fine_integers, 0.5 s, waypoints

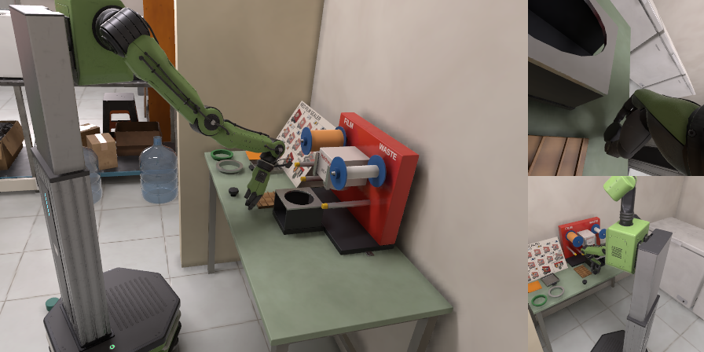R 446 -306 41, -9 37 -93, -75 -64 -18, 22, tips 15 20 124, 16 70 125, 7 44 65, -10 41 57. Base. Camera -342 -1272 775, 59 68 -44, 78 -62 8
44615,-30554,4084,-25743,11460,3433,2172,1497,2047,12430,1577,7028,12542,671,4409,6542,-1003,4109,5722,0,0,0

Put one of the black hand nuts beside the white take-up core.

42593,-35556,9989,-26597,5806,5564,711,1687,4132,11930,1818,4945,11943,672,4511,6214,-1004,4339,5553,1,0,2
